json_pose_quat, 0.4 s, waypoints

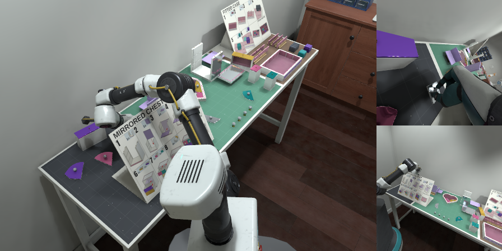R 453 -509 46, -24 1 -97, -2 -100 -1, 2, tips 14 35 124, 16 58 125, 7 44 64, -10 41 58, -21 41 52. Base. Camera 96 351 997, 9 -71 -70, -99 -15 3
{"arm": {"position": [0.453, -0.509, 0.046], "rotation": [0.004, -0.992, 0.009, 0.122], "gripper": 0.002, "thumb": [0.014, 0.035, 0.124], "index": [0.016, 0.058, 0.125], "middle": [0.007, 0.044, 0.064], "ring": [-0.010, 0.041, 0.058], "little": [-0.021, 0.041, 0.052]}, "base": [0.000, 0.000, 0.000]}

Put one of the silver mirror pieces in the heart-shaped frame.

{"arm": {"position": [0.492, -0.549, 0.108], "rotation": [-0.015, -0.984, -0.132, 0.122], "gripper": 0.000, "thumb": [0.015, 0.041, 0.123], "index": [0.017, 0.052, 0.124], "middle": [0.007, 0.044, 0.065], "ring": [-0.010, 0.042, 0.058], "little": [-0.021, 0.041, 0.053]}}
